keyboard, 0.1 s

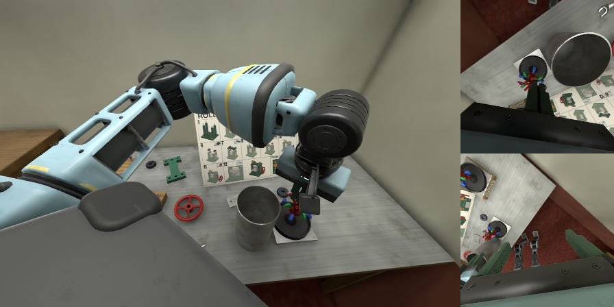R 462 139 113, 0 100 0, 81 0 -59, 110. L 157 311 206, 10 99 12, -79 0 62, 3. Base. Head 36 41. Camera 523, 0 66 75, 100 0 0

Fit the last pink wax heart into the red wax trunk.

L> d2 f14 w1 x3
